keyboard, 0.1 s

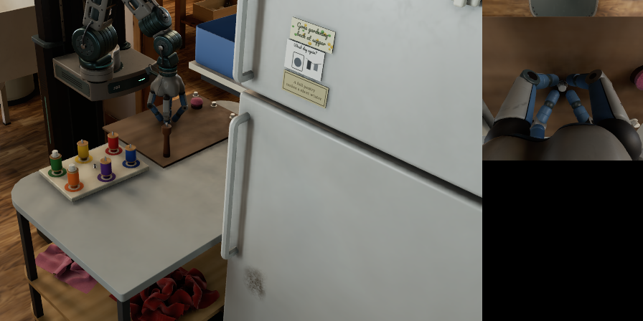R -181 959 1746, 0 100 0, 100 0 2, 26, tips 0 -23 157, 23 0 158, 0 23 157, -23 0 158. Camera 988, 4 54 84, 100 -7 0

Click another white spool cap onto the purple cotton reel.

> x7 thumb 0 6 -1 index -5 0 0 middle 0 -5 0 ring 6 0 0
